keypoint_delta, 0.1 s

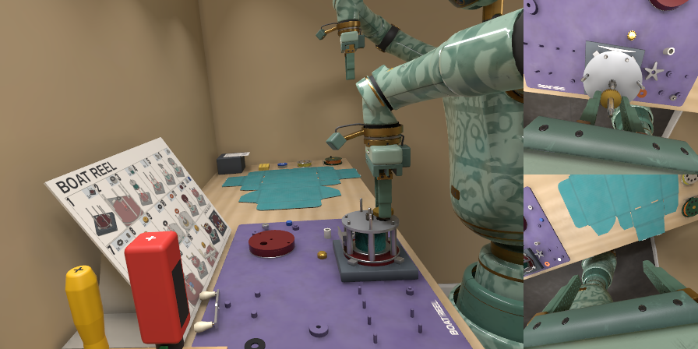R 276 -12 1112, 0 100 0, 19 0 98, 110. L 205 235 613, 0 100 0, 17 0 98, 34. Base. Camera 358, -2 24 97, 100 10 0

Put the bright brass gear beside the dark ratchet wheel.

R500500500 L501503500498501491501501509 B500500500
